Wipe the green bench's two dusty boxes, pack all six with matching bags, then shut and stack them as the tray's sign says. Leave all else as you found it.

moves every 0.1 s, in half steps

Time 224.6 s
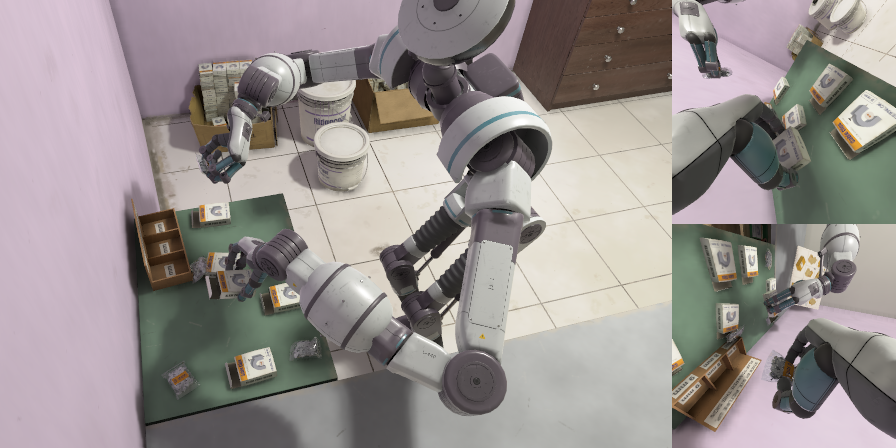C548 R421744515415544471537509407014t524534633i526583636m509554591e481762652 L449781456452587484530500405062t521485653i530402654m506402654e569750374

R486474450489504527500 L485474552487500541500
R505492430491502516500 L487478549487502539500
R517506426 L486480545487502539500
R518510444 L488480543489500541500
R511506471500500502500 L489482541489500541500
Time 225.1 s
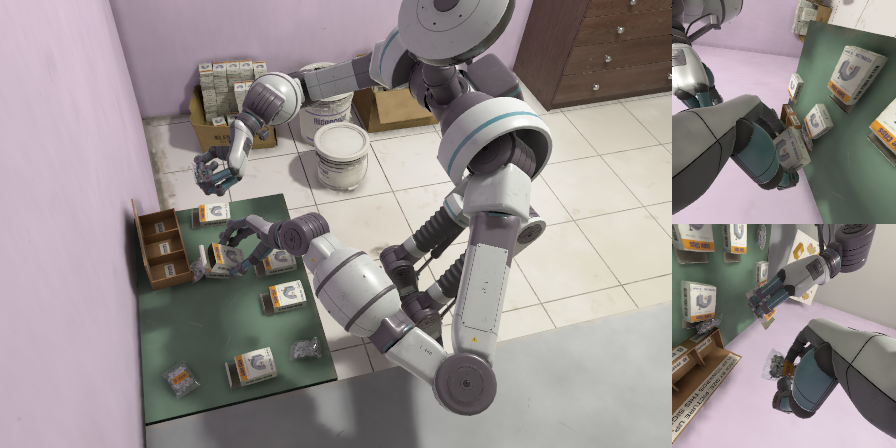C548 R421741500410531470534507406014t524534633i526583636m509554591e478772637 L444774468426563476530500405062t521485653i530402654m506402654e568759378

R505500493 L489484539487500541500
L489486537487500539500
L490490532487500537500
L489490530489500537500
L491490526490500534500
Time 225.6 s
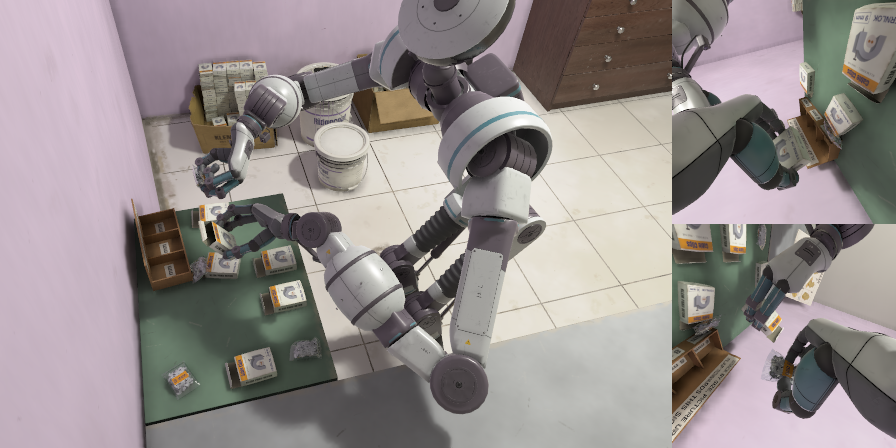C548 R422741499410531470534508406014t524534633i526583636m509554591e478773636 L440769477410533471530500405062t521485653i530402654m506402654e570773387

L492492524489500530500
L495494517492500522500
L498498509496500513500
hold
hold
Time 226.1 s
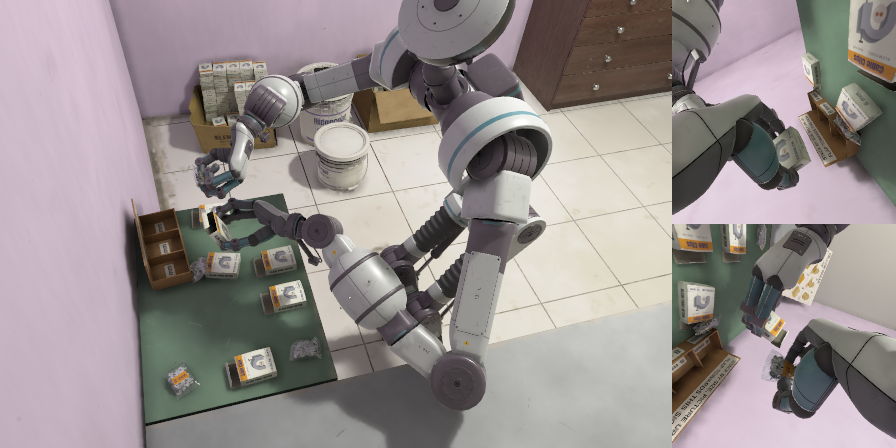C548 R422741499410531470534508406014t524534633i526583636m509554591e478773636 L439767480406517470530500405062t521485653i530402654m506402654e573782393

Lt502486499i499508499
hold
R500502500
R504522491501498508500
R508544478504494520500
